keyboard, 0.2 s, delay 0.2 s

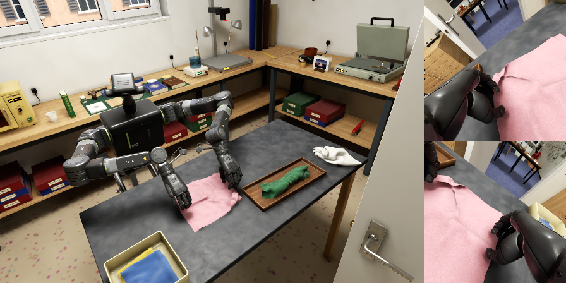R -176 777 758, 8 100 2, 57 -3 -82, 33, tips 15 23 124, 21 71 125, 4 71 125, -12 71 122, -28 74 110. L 7 776 851, -5 100 -7, -57 3 82, 32, tips 15 -23 124, 21 -71 125, 4 -71 125, -12 -72 122, -28 -74 109. Base. Camera 823, -4 54 84, 100 8 0

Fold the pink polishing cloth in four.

R> f7 L> f7
